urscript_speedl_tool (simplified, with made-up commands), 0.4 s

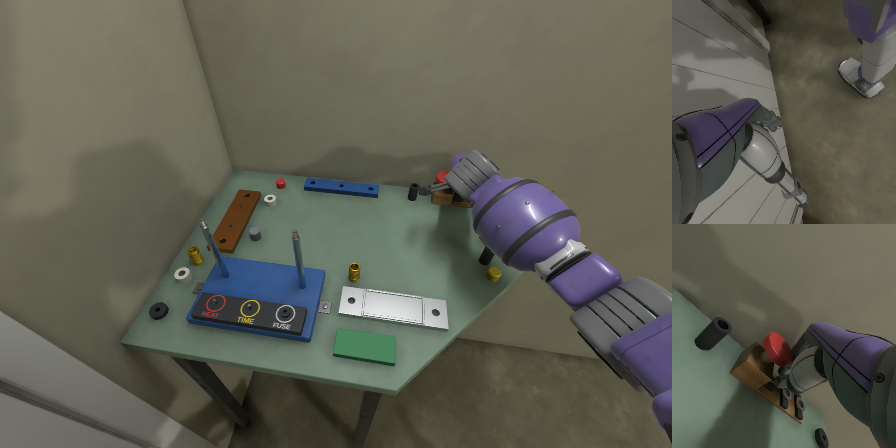R 297 472 570, 32 91 25, 16 -31 94, 0, tips 15 39 125, 16 57 126, 6 44 72, -10 40 64. L -281 910 -294, 2 76 -64, 30 -62 -73, 96, tips 15 12 123, 21 -106 124, 4 -106 125, -13 -107 122. Base. Head -17 46. Camera 1313, 0 72 69, 100 0 0

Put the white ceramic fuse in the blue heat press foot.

right: speedl(in_tool([-0.020, 0.015, -0.052, -0.01, 0.02, -0.06]), a=5)
right: rq_move(255)
right: set_thumb([0.000, 0.000, 0.000])
right: set_index([0.000, 0.000, 0.000])
right: set_middle([0.000, 0.000, 0.000])
right: set_ring([0.000, 0.000, 0.000])
left: speedl(in_tool([0.000, 0.000, 0.000, 0.00, 0.00, 0.00]), a=5)
left: rq_move(0)
left: set_thumb([0.000, 0.000, 0.000])
left: set_index([0.000, 0.000, 0.000])
left: set_middle([0.000, 0.000, 0.000])
left: set_ring([0.000, 0.000, 0.000])
set_base([0.000, 0.000, 0.000])
set_head([0.00, 0.00])
